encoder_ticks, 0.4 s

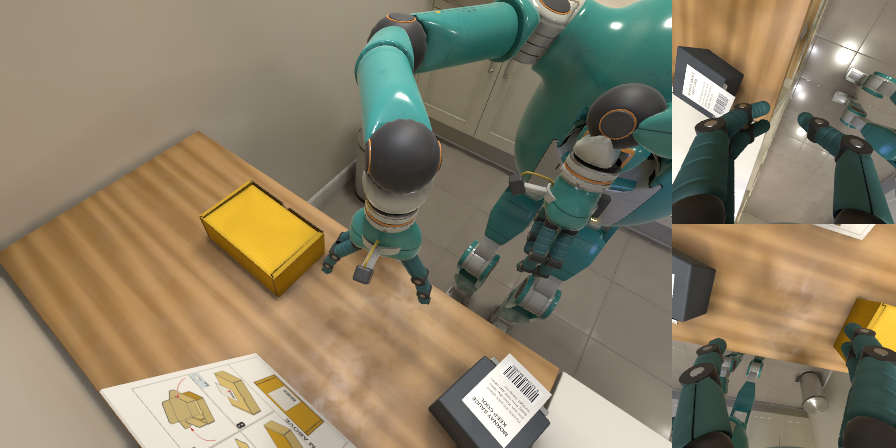R joints 108 51 -68 67 -88 97 -67, 621 -186 179, 3 1 -100, 29 -96 0, 126, tips 0 -75 145, 12 73 147, -12 74 146. L joints 133 38 -92 108 -80 77 -67, 426 -23 171, 21 6 -98, -93 -29 -21, 30, tips 0 24 146, 12 -23 147, -12 -23 147. Torso joints 427. Base. Camera 858 -69 655, -46 -38 -80, -65 76 1
3274,2624,1273,2805,1046,3148,1287,126,0,-75,145,12,73,147,-12,74,146,3564,2479,998,3274,1137,2927,1288,30,0,24,146,12,-23,147,-12,-23,147,427,0,0,2048

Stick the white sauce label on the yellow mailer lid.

3274,2625,1273,2807,1046,3147,1288,102,0,-60,146,12,56,147,-12,57,147,3547,2521,941,3334,933,2872,1252,30,0,24,145,12,-23,147,-12,-23,147,427,0,0,2048
